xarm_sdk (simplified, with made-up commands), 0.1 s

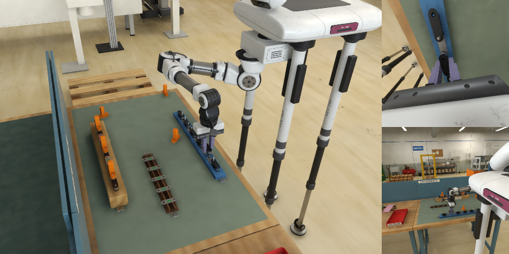R 540 233 914, 0 0 -100, 100 0 0, 17. Base. Camera 997 1178 1738, -31 -76 -57, -93 37 1
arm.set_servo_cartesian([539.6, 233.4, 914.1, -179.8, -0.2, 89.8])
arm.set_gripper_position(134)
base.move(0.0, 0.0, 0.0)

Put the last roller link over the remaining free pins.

arm.set_servo_cartesian([539.6, 233.4, 908.1, -179.8, -0.2, 89.8])
arm.set_gripper_position(3)
base.move(0.0, -0.2, 0.0)
